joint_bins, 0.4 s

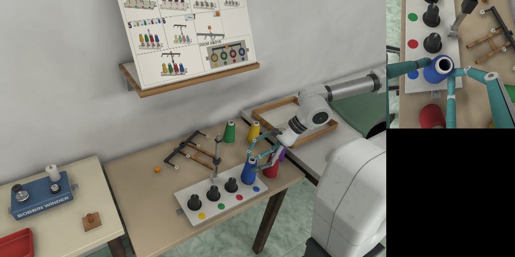R joints 89 70 -114 128 -111 35 -88, 408 -113 101, 30 49 -82, 87 -50 2, 24, tips 0 -46 199, 3 3 199, -4 4 199. Torso joints 347. Camera -61 409 787, 68 -38 -63, -48 -88 2

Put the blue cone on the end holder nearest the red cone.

128 128 128 128 128 128 128 78 128 106 129 144 137 133 114 136 133 128
